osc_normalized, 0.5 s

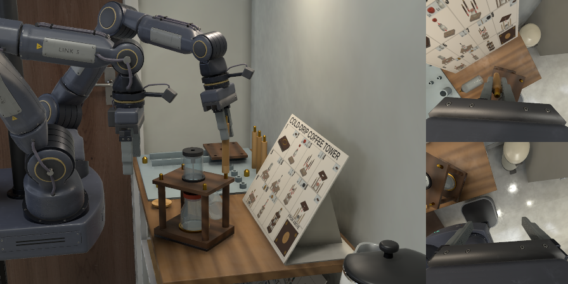R 241 -336 293, 0 0 -100, -20 -98 0, 110. L 493 -138 281, 17 -11 -98, -57 -82 -1, 18. Base. Camera 172 -1631 712, 18 94 -28, 98 -19 -1

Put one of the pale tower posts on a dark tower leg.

[0.000, 0.000, 0.000, 0.000, 0.000, 0.000, -1.00, 0.001, 0.003, -0.073, 0.000, 0.000, 0.000, 0.85, 0.000, 0.000, 0.000]
